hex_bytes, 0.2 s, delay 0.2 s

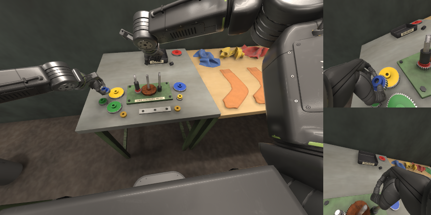R -58 280 462, -26 96 13, 45 0 89, 0, tips 16 34 86, 17 42 86, 5 38 53, -9 36 47, -18 35 43. L -273 372 380, 28 96 9, 31 0 -95, 12, tips 15 -22 91, 14 -56 92, 6 -38 53, -9 -36 47, -18 -35 43. Base. Camera 453, 0 80 60, 100 0 0

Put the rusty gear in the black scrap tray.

8018037F98018187F7FFF80781E7F97FE8118058017FE7F2800800800800800800806802805800800800FFF800800800800800800800800800800800800800800800800800800
